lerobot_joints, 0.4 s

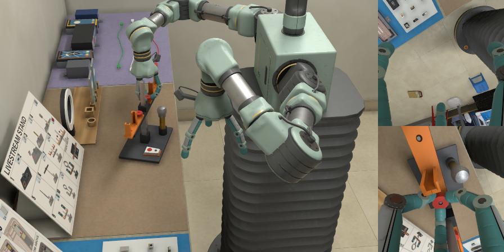R joints 87 45 -88 107 -120 106 91, 469 -205 978, -6 9 -99, -45 89 10, 18, tips 0 -17 144, 13 8 144, -17 8 145. L joints 120 73 -81 127 -119 149 -89, 303 350 1189, 0 0 -100, 0 -100 0, 142, tips 0 82 147, 71 -41 147, -71 -41 147. Torso joints 405. Base. Camera 433 1345 1959, -6 -81 -59, -100 8 -1
{"right_j1.pos": 86.9, "right_j2.pos": 45.4, "right_j3.pos": -88.3, "right_j4.pos": 106.7, "right_j5.pos": -120.5, "right_j6.pos": 105.7, "right_j7.pos": 90.6, "right_grip.pos": 13, "right_thumb_x.pos": 0.0, "right_thumb_y.pos": -17.3, "right_thumb_z.pos": 144.4, "right_index_x.pos": 13.0, "right_index_y.pos": 7.8, "right_index_z.pos": 143.6, "right_middle_x.pos": -16.8, "right_middle_y.pos": 8.5, "right_middle_z.pos": 145.1, "left_j1.pos": 120.1, "left_j2.pos": 72.5, "left_j3.pos": -81.2, "left_j4.pos": 126.7, "left_j5.pos": -119.5, "left_j6.pos": 149.1, "left_j7.pos": -89.4, "left_grip.pos": 100, "left_thumb_x.pos": 0.0, "left_thumb_y.pos": 82.0, "left_thumb_z.pos": 146.6, "left_index_x.pos": 71.1, "left_index_y.pos": -41.0, "left_index_z.pos": 146.5, "left_middle_x.pos": -71.1, "left_middle_y.pos": -41.0, "left_middle_z.pos": 146.5, "t1.pos": 405.2, "forward.pos": 0.0, "left.pos": 0.0, "turn_left.pos": 0.0}

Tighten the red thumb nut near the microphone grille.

{"right_j1.pos": 86.9, "right_j2.pos": 44.8, "right_j3.pos": -88.3, "right_j4.pos": 105.8, "right_j5.pos": -120.6, "right_j6.pos": 107.0, "right_j7.pos": 93.9, "right_grip.pos": 12, "right_thumb_x.pos": 0.0, "right_thumb_y.pos": 9.5, "right_thumb_z.pos": 127.7, "right_index_x.pos": -16.3, "right_index_y.pos": -9.5, "right_index_z.pos": 119.5, "right_middle_x.pos": 18.3, "right_middle_y.pos": -10.9, "right_middle_z.pos": 116.5, "left_j1.pos": 120.1, "left_j2.pos": 72.6, "left_j3.pos": -81.2, "left_j4.pos": 126.8, "left_j5.pos": -119.5, "left_j6.pos": 149.1, "left_j7.pos": -89.4, "left_grip.pos": 100, "left_thumb_x.pos": 0.0, "left_thumb_y.pos": 82.0, "left_thumb_z.pos": 146.6, "left_index_x.pos": 71.1, "left_index_y.pos": -41.0, "left_index_z.pos": 146.5, "left_middle_x.pos": -71.1, "left_middle_y.pos": -41.0, "left_middle_z.pos": 146.5, "t1.pos": 405.2, "forward.pos": -0.1, "left.pos": -0.1, "turn_left.pos": 0.0}
